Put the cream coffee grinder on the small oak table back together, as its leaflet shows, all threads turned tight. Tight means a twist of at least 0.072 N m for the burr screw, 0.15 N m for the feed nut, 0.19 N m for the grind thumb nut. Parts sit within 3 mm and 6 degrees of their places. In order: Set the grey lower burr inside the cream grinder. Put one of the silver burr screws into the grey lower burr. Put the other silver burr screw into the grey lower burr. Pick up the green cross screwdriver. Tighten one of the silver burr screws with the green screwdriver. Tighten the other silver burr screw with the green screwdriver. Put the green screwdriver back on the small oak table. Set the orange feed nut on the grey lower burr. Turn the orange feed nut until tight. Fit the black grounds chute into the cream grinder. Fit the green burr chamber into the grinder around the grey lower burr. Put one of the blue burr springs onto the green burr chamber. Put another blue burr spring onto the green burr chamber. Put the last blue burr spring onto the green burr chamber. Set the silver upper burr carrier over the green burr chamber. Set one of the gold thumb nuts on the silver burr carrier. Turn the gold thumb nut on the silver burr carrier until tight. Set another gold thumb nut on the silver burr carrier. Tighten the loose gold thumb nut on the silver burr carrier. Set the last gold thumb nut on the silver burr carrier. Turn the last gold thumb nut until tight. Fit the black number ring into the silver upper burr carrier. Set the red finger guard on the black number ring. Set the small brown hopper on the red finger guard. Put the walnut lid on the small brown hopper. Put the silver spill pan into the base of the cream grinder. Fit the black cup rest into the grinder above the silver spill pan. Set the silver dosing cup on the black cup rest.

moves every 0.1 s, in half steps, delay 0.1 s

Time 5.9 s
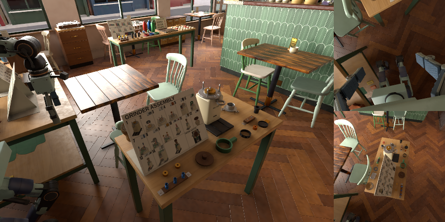C534 R376609416501600500543500410138e291537392

hold
R500496500
R500488500e500488500
R500478500e500476500
R500468500e500466500
R500460500e500462500
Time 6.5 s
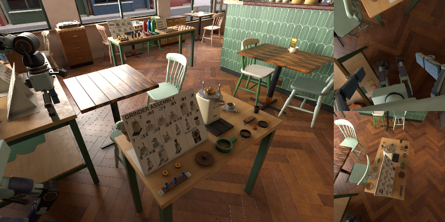C534 R376606416501600501543500410138e291534392

R500452500e500460500
R500452500e500460500
R500458500e500460500
R500462500e500460500
R500460500e500460500
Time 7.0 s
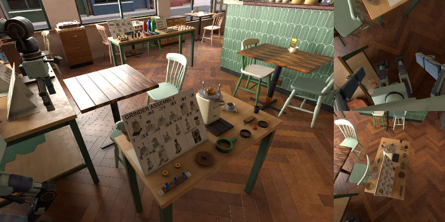C534 R376593416501600500543500410138e291523392

R500458500e500460500
R500462500e500460500
R500462500e500460500
R500460500e500460500
R500460500e500460500
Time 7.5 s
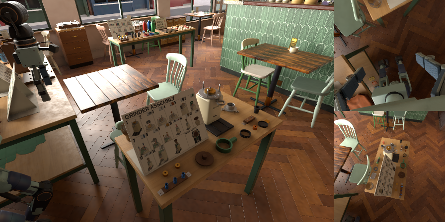C534 R376582416501600501543500410138e291512392

R500462500e500460500
R500462500e500460500
R500462500e500460500
R500460500e500460500
R500458500e500460500
